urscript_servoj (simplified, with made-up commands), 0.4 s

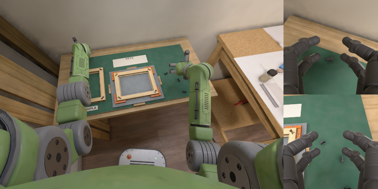R joints 3 -35 78 64 33 -72 93, 611 -177 143, 72 16 -68, 21 -98 0, 44, tips 18 -30 147, 18 30 147, -18 30 146, -18 -30 146. L joints 16 23 44 17 147 46 -74, 752 452 75, 62 41 -67, 55 -83 -1, 40, tips 18 28 146, 18 -28 147, -18 -28 146, -18 28 147. Torso joints 789. Base. Head 3 62. Camera 98 4 737, 47 2 -88, 5 -100 0
right: servoj([0.0550, -0.6065, 1.3639, 1.1097, 0.5749, -1.2574, 1.6290])
right: rq_move(165)
right: set_thumb([0.018, -0.030, 0.147])
right: set_index([0.018, 0.030, 0.147])
right: set_middle([-0.018, 0.030, 0.146])
right: set_ring([-0.018, -0.030, 0.146])
left: servoj([0.2844, 0.4080, 0.7664, 0.3032, 2.5728, 0.8080, -1.2991])
left: rq_move(175)
left: set_thumb([0.018, 0.028, 0.146])
left: set_index([0.018, -0.028, 0.147])
left: set_middle([-0.018, -0.028, 0.146])
left: set_ring([-0.018, 0.028, 0.147])
set_torso([0.789])
set_base([0.000, 0.000, 0.0000])
set_head([0.0527, 1.0812])

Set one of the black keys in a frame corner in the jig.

right: set_middle([-0.018, 0.030, 0.147])
left: servoj([0.2863, 0.4598, 0.6509, 0.2958, 2.5645, 0.7261, -1.2222])
left: rq_move(193)
left: set_thumb([0.018, 0.024, 0.146])
left: set_index([0.018, -0.021, 0.146])
left: set_middle([-0.018, -0.022, 0.145])
left: set_ring([-0.018, 0.021, 0.146])
set_base([0.000, 0.000, 0.0002])
